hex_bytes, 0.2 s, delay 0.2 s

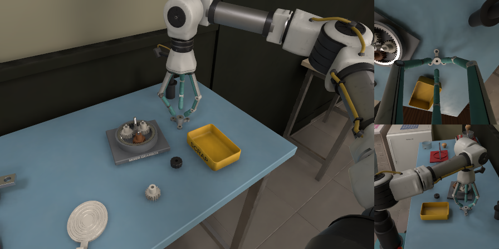R -2 471 643, 0 100 0, 89 0 45, 30, tips 0 -21 199, 18 11 199, -19 11 199. Camera 521, 3 63 77, 100 -4 0

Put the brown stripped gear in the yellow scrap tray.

70662E6DD805801941D8580080680D80580480E7FD7F780E
